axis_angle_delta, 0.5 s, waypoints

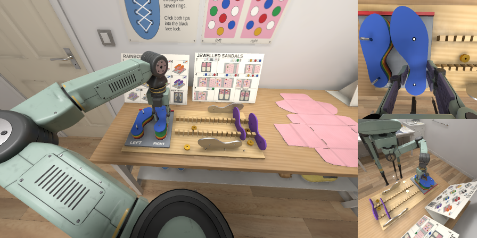R 639 105 101, 0 0 -100, 0 -100 0, 43. Base. Head 3 45. Camera 237 4 496, 71 4 -71, 5 -100 0

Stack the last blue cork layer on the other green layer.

position: 0.0 0.0 -1.9; rotation: -0.16 -0.94 0.29 0.1; gripper: 3.3
base: 0.0 0.0 0.0
